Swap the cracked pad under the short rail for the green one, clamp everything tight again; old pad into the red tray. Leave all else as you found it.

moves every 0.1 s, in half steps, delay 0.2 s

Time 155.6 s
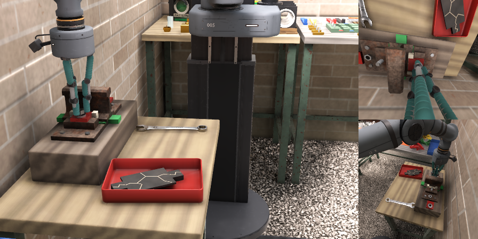C522 R436594505500600500582500443018e479508543

R500500502500386500500e496490499
R500500500500386498500
R500500498500384498500
R500500500500386500500
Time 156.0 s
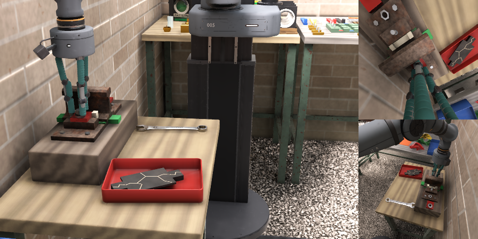C522 R436594505500600500599500515028e479505543

R500498500498384500500
R500498500498384500500
R500500500500384500500
R500500500500386498500
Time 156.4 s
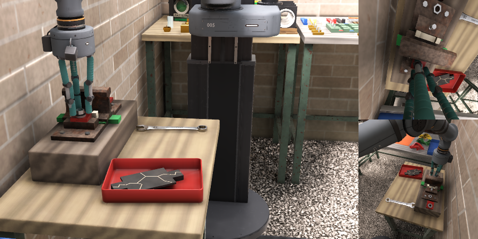C522 R436594505500600500551500586029e477502543

R500500500500386498500
R498500500500388500500
R500500500500386500500
R500500500500386498500
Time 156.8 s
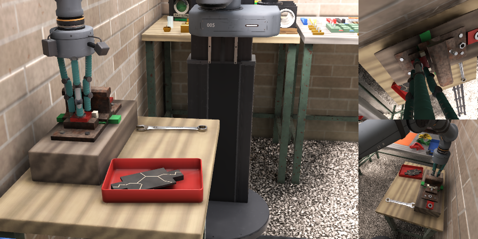C522 R436594505500600500467500594029e475498543

R500500500500384498500
R500500500500386498500
R500500500500386500500
R500500500500386500500
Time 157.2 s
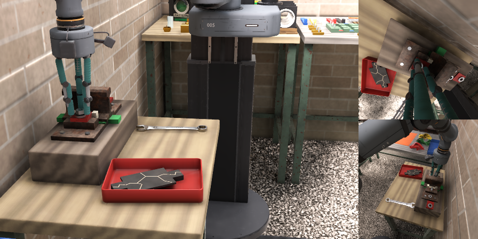C522 R436594505500600500407500536029e473496544

R500498500500386498500
R500500500500386498500
R500500500500386498500
R500500500500394500482
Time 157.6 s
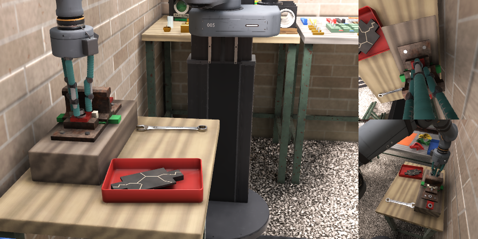C522 R436594505500600500418500442029e471494544

R500500500498434500500
hold
R500500500500496500500
hold
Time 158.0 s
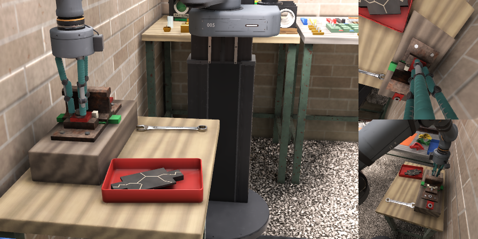C522 R436594505500600499457499410019e470493545

hold
hold
R500500500500502500490
R500500500500508500500
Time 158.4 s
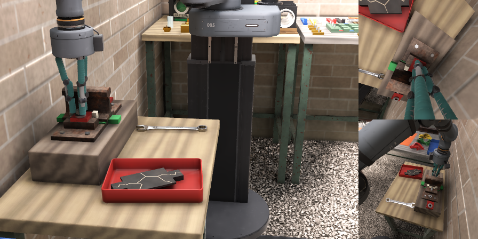C522 R436594505500600500457500410018e470493545

R500500500500548500500
R500500500500592500500e513508494
R500500500500610500500
R500500500502614500500
